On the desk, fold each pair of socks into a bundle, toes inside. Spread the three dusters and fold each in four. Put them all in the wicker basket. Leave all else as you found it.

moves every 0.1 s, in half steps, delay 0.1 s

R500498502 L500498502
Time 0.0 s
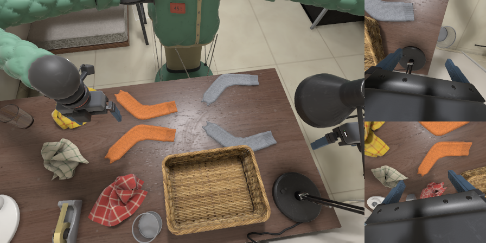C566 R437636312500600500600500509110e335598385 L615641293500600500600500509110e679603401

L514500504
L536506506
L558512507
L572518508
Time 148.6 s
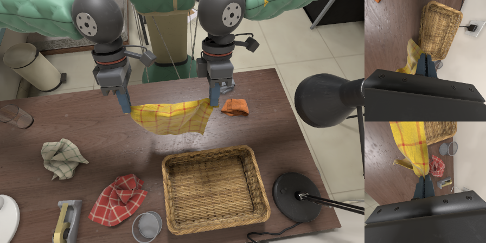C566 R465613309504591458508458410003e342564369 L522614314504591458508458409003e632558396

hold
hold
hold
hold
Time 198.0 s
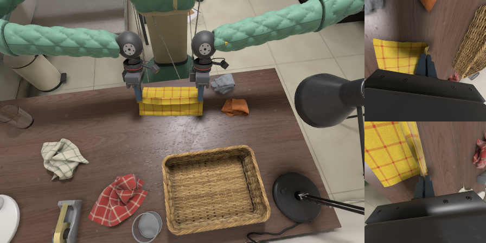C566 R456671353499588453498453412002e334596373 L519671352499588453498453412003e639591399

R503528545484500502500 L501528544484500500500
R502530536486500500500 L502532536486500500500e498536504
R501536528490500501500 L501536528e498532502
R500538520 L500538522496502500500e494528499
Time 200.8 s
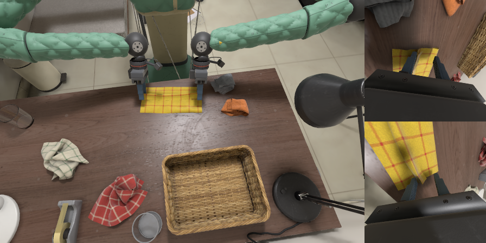C566 R456682362499586449498449414043e337604372 L519681362499586449498448414044e640598400

R500486538522500500500 L500488538522500498500
R501482530524500501500 L499482530524500499500e499472494
R502478522524500499500 L500476522524500499500e499466494
R500474518522500498500 L500472518522500498500
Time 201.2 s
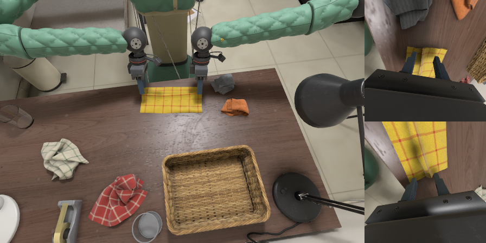C566 R456679369499593464498464407043e335600372 L519679369499593464498464407044e640592400

R500474514516500500500 L500474514518500500500
R501476510512500499500 L501480510514500500500
R501486506508500501500 L499486506
hold
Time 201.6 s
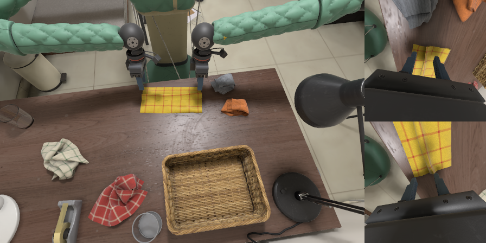C566 R456674372500597475498475403043e334597373 L519674371500597476497475403044e640589400

R500498502 L500498502
hold
R500498500500500500503 L500498500502500500503
R499500492504500498500 L501500494506500501500
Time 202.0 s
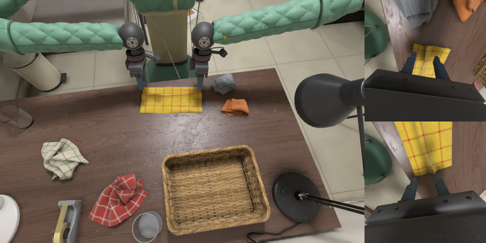C566 R456674372499597476498476403043e334597373 L519674371500597476497476403044e640589400

R498500480510500499504 L500500486508500501504
R497504470514500500500 L498504480514500500500
R498508468518500500500 L498506478518500500500
R497512472520500498500 L500510480520500500500
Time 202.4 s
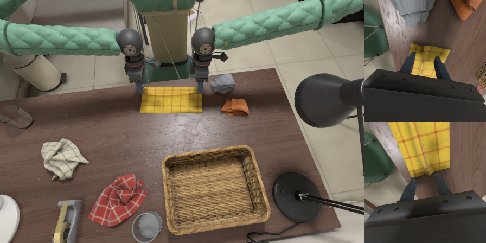C566 R456676366500599486498486401047e333597373 L519675367499599486498486401048e638588398

R499514476522500498503 L500514484522500498503
R500518486518500500500e509502493 L501518492518500498500
R500522496512500499500e511510493 L500522500512500499500e485510488
R502526502e506518497 L500528504
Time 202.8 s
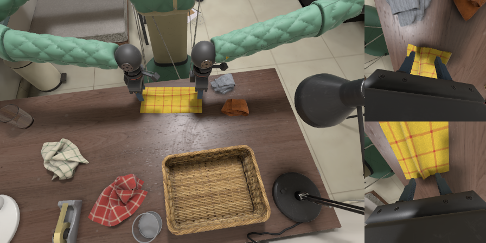C566 R456680362500600499498499400050e333598373 L519680365500600499498500400051e636589396

R500530502502500500500 L500530502
R500528502 L502530502
R500522502 L500522502
R500512502 L500512502
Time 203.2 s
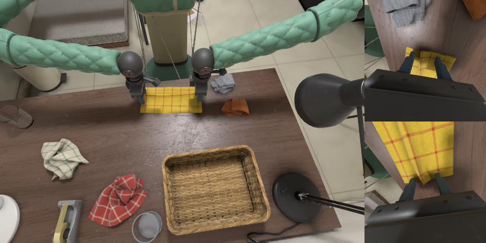C566 R456686362500600500498500400050e334601373 L519686365500600500498500400051e635593395

R500504502
hold
hold
hold
hold
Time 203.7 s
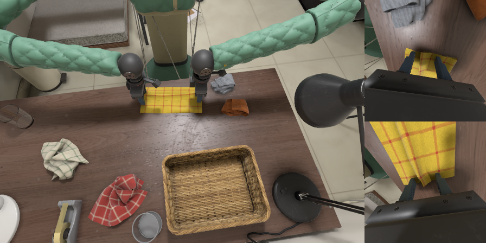C566 R456687362500600500498500400050e334601373 L519687365500600500498500400051e635593395

R500496502500500500490 L500498502500500500491
hold
hold
hold
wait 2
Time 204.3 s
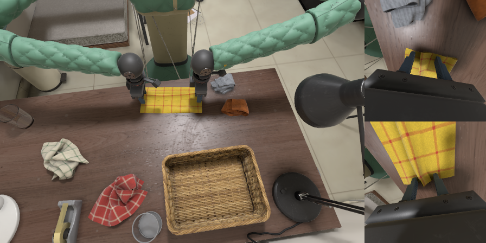C566 R456687362500600500498500400040e334601373 L519687365500600500498500400041e635593395

R502498502500500500493 L500498500500500500492
hold
hold
hold
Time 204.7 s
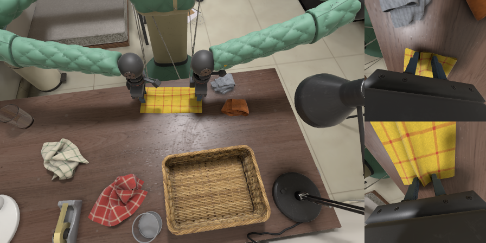C566 R456687362500600500498500400033e334601373 L519687365500600500498500400034e635593395

R500498502498500500492 L500496502500500500492
hold
hold
hold
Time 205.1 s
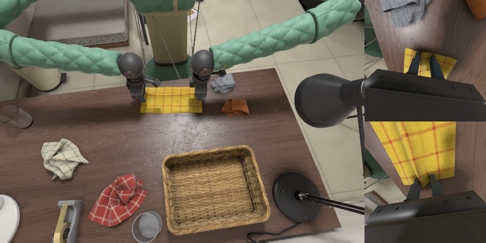C566 R456687362500600500498500400025e334601373 L519687365500600500498500400026e635593395

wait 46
R500498502500500500490 L500498502500500500491
hold
hold
hold
R500496500500500500494 L500498502500500500492
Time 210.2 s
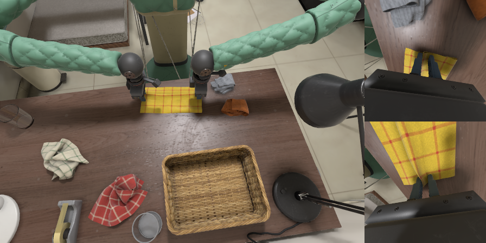C566 R456687362500600500498500400015e334602373 L519687365500600500498500400017e635593395

hold
R500498502
hold
hold
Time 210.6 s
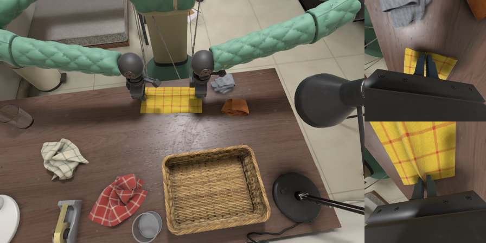C566 R456687362500600500498500400009e334602373 L519687365500600500498500400007e635593395

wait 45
R500498502500500500495 L500498502500500500495
hold
hold
hold
hold
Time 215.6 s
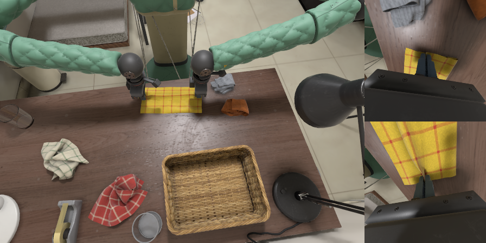C566 R456687362500600500498500400003e334602373 L519687365500600500498500400002e635593395

hold
R500496502500500500490
hold
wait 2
R500486498 L500484498
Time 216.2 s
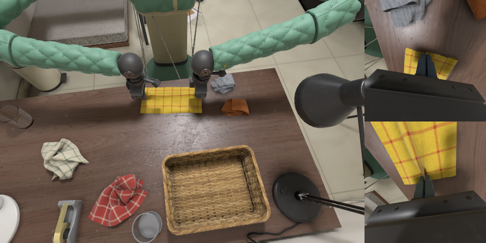C566 R456687362500600500498500400003e334601373 L519687365500600500498500400002e635593395

R501472494 L501470494
R501460490 L501460490
R500456484 L500458486
R499454472e505474494 L499454472e491476491
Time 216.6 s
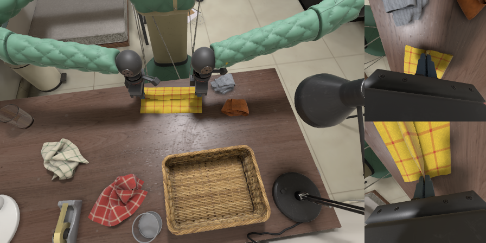C566 R456680360501600500498500400003e333598373 L519680362500600500498500400002e635590395

R498458464 L498456462e491476489
R499466458 L499466456e487484487
R499472452e505492494 L500472450e485488486
R500478450e511492491 L498480445e480492482
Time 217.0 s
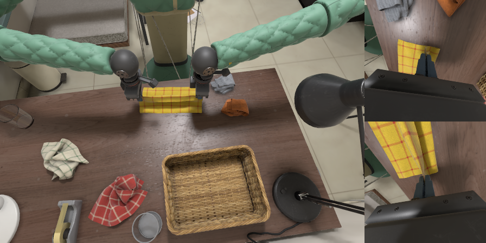C566 R456673351500600500498500400003e334593373 L519673353500600501498501400002e633585393

R500484448 L498484443498500500500
R500490444 L498490443
R498498445 L500496444
R498504447 L498506445
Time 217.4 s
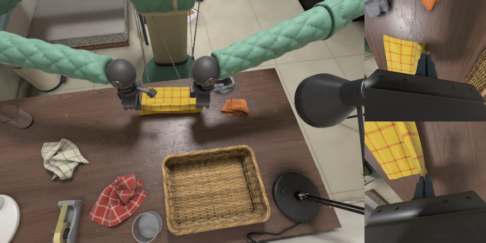C566 R455671339500600500498500400003e336592371 L519671340500600500498500400002e630584390

R498510447 L498510445
R500516448 L500518446e474512477
R499522452 L500524450e473514475
R501530458e526514483 L499530456
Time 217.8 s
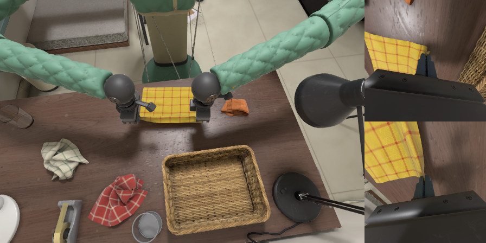C566 R455675327500600500498500400003e338594369 L518675328500600500497500400002e625586386

R500538466 L500536464
R499542474 L501542472
R500544484 L500544482
R501536490 L499538492
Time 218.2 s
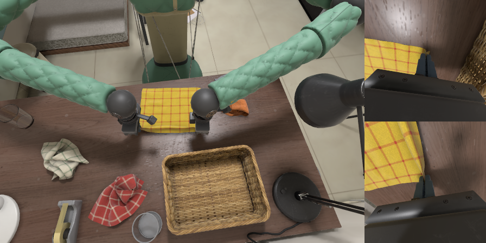C566 R455684321500600500498500400003e341598367 L518684321500600500498500400002e622591383

R500528498 L500526498
R500514502 L500514502
hold
hold
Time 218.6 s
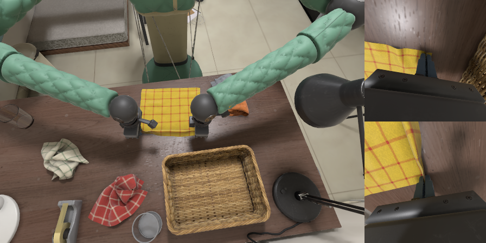C566 R455688320501600500498500400003e342599367 L518687321500600500498500400002e621593383

hold
R500502500500500502510 L500506500500500502510
R500502498500500502508 L500506498500500502508
R500502496 L500506498
R501500494500500500506 L500500496500500500508
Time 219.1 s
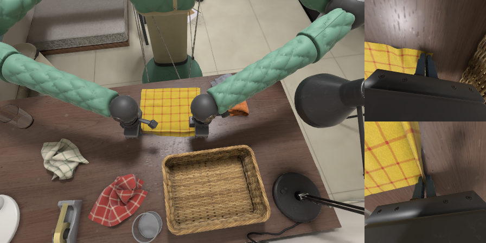C566 R455688320500600500498500400011e342600367 L518688320500600500498500400011e621593382

R499500494 L500498496
R499500494500500500515 L499498494500500500516
R499500494 L499498494
R499500494498500500508 L501498494500500500507
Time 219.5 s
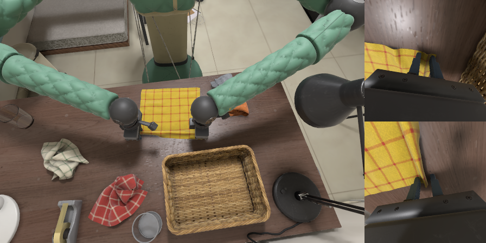C566 R455688318500600501498501400026e343600367 L518688319500600500498500400026e620594382

R499500492 L501498494
R499500494500502500506 L501498494500500500507
R501500492 L500498496
R501500494498500500504 L500498496500500500504e491500493
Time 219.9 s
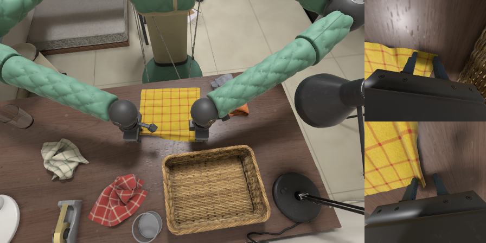C566 R455688317500600501497501400040e343600366 L518688317500600500498500400040e620594382

R500500496 L500498496
R498500498 L500498496
hold
R500500500
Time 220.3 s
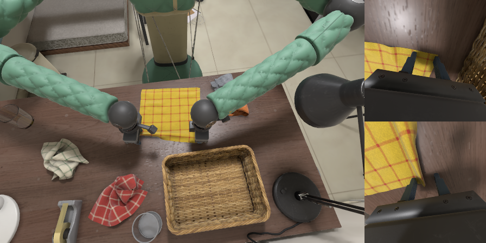C566 R455688315500600500498500400045e343600366 L518688316500600501498501400044e619593381

hold
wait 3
R500490502 L500488502
R500478502 L500478502
R500466502 L500468504
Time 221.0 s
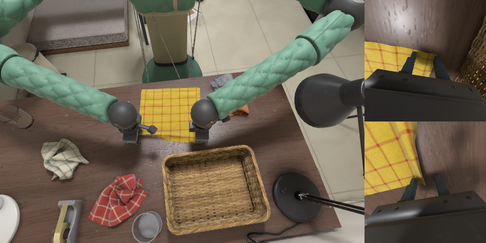C566 R455687315500600500498500400045e343599366 L518686316500600500498500400044e619592381

R501460506 L501462510
R502462518e504486496 L502460522
R501466528500500500503e502486498 L500466532498500500503
R500474536 L502474536
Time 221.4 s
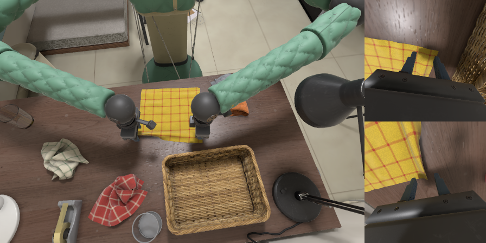C566 R455679318501600500498500400045e341595367 L518679320500600500498500400044e622588383

R501482542500500500505 L501484540500500500505
R501490542 L502490538
R502492538 L500494534
R500496534 L501496530e504498502
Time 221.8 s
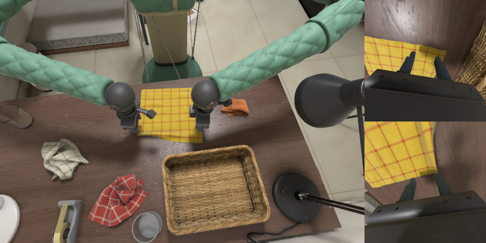C566 R455677327501600499498499400050e339594369 L518677328500600500498500400049e625587386

R501496530 L501496526
hold
R501498506
R502498502 L500498502
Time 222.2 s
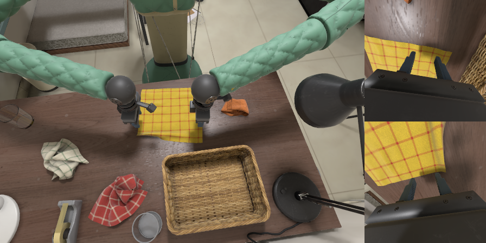C566 R455677330501600500498500400050e338594370 L518677331500600500498500400049e626586387

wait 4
R502496502
hold
hold
hold
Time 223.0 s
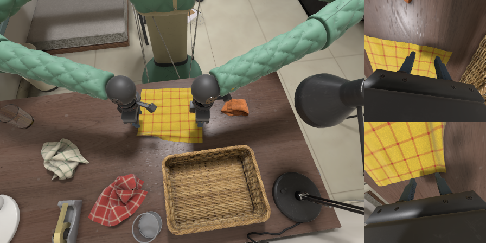C566 R455677330501600500498500400050e338594370 L518677331500600500498500400049e626586387

R503498510 L501498512500498500500
R504500519500498500500 L502498522
R503502527500496500500 L503502530500496500500
R503506528500494502500 L500506532500496500500
R503510528500494502500 L500510532500496500500
